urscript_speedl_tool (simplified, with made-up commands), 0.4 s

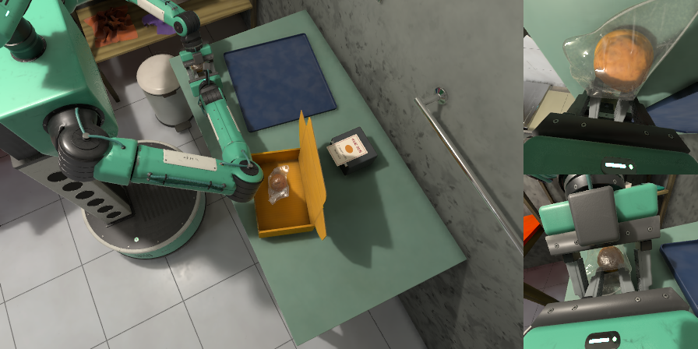R -235 1171 862, -32 41 85, 93 -1 36, 27. L -217 1171 823, 20 81 -55, 93 0 36, 70. Base. Camera 1187, 0 93 36, 100 0 0

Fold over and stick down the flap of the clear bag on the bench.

right: speedl(in_tool([0.000, 0.000, 0.000, 0.00, 0.00, 0.00]), a=5)
right: rq_move(190)
left: speedl(in_tool([-0.005, -0.001, -0.027, -0.01, -0.01, -0.01]), a=5)
left: rq_move(81)
set_base([0.000, 0.000, 0.000])
